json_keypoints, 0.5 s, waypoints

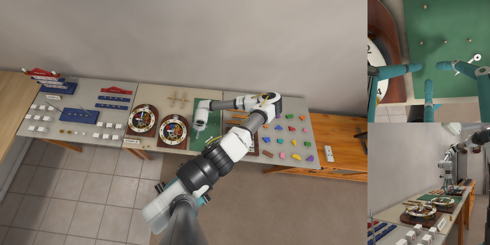R 261 -370 94, 0 0 -100, -98 -20 0, 29, tips 0 -21 199, 18 10 199, -19 10 199. Base. Head -39 67. Camera 19 -48 1229, 30 -24 -92, -62 -78 0
{"arm": {"points": [260.9, -369.5, 213.9, 285.7, -364.7, 94.0, 237.3, -374.7, 93.8], "thumb": [0.0, -21.0, 199.3], "index": [18.1, 10.4, 199.1], "middle": [-18.7, 10.5, 199.1]}, "base": [0.0, 0.0, 0.000], "head": [-0.674, 1.170]}

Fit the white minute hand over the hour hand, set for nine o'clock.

{"arm": {"points": [177.8, -454.7, 175.2, 199.4, -443.4, 55.2, 156.0, -466.9, 55.3], "thumb": [0.0, -21.2, 199.3], "index": [18.7, 9.9, 199.2], "middle": [-18.8, 10.4, 199.1]}, "base": [0.0, -0.1, 0.000]}
